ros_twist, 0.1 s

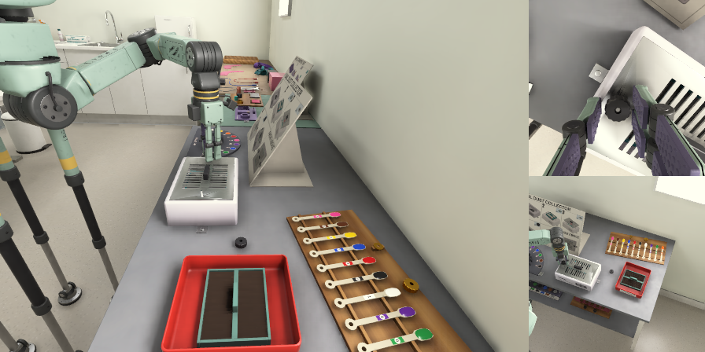R 626 62 96, 0 0 -100, 66 -75 0, 31. Base. Camera 828 -601 415, -5 86 -50, 99 9 5

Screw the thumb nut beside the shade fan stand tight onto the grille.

twist: {linear: {x: 0.006, y: 0.006, z: 0.000}, angular: {x: 0.05, y: -0.06, z: 2.01}}
gripper: {position: 0.031}
cmd_vel: {linear: {x: 0.000, y: 0.000}, angular: {z: 0.00}}
